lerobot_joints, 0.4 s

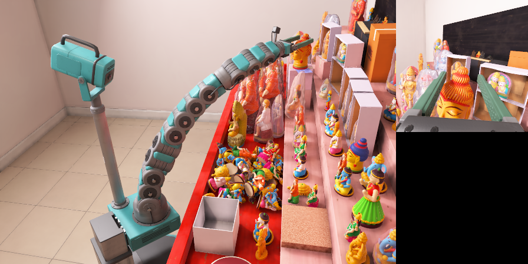R joints 23 10 -3 7 40 10 151, 821 -148 424, 100 -1 8, -1 -100 -1, 66. Torso joints 202. Camera -332 -1190 851, 43 76 -50, 85 -53 -7
{"j1.pos": 22.6, "j2.pos": 10.5, "j3.pos": -2.5, "j4.pos": 6.9, "j5.pos": 39.5, "j6.pos": 10.2, "j7.pos": 151.1, "grip.pos": 82, "t1.pos": 202.4}

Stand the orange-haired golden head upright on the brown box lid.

{"j1.pos": 23.4, "j2.pos": 11.6, "j3.pos": -3.1, "j4.pos": 5.4, "j5.pos": 37.3, "j6.pos": 10.7, "j7.pos": 154.5, "grip.pos": 82, "t1.pos": 202.4}
